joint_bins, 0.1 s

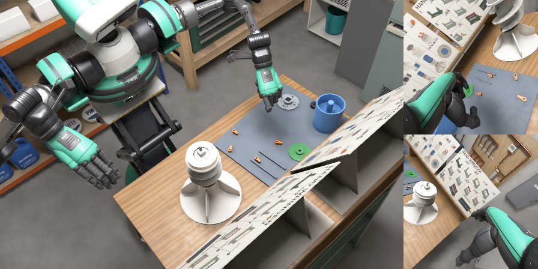R joints 103 63 -54 99 -90 97 -163, 472 -280 1275, 0 0 -100, 94 34 0, 96, tips 15 -12 123, 21 106 124, 4 106 125, -13 107 122, -28 104 102. L joints 72 85 -62 118 86 -59 6, 465 306 1032, 0 2 -100, -89 45 1, 29, tips 16 -17 107, 16 -77 107, 6 -44 74, -10 -40 67, -21 -39 60. Torso joints 285. Base. Camera 1040 -304 1964, -53 31 -79, 63 77 -12

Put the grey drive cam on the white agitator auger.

128 128 128 128 128 128 128 255 128 128 128 128 128 128 128 128 128 128 128 128 128 128 128 122 136 125 123 137 138 113 77 128 128 128 128 128 128 128 128 128 128 128 128 128 128 128 128 128 128 128
